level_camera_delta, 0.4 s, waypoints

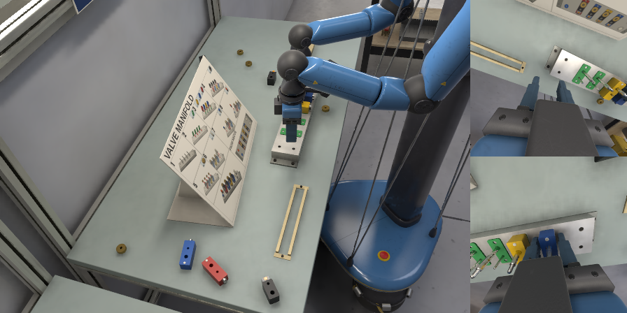R 138 899 1098, 0 100 0, 31 0 95, 38. L 87 812 832, 0 100 0, 8 0 100, 38. Base. Camera 953, -6 73 68, 100 9 0

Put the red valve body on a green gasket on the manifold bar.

R501414500500500500500 L500500500 B500500500
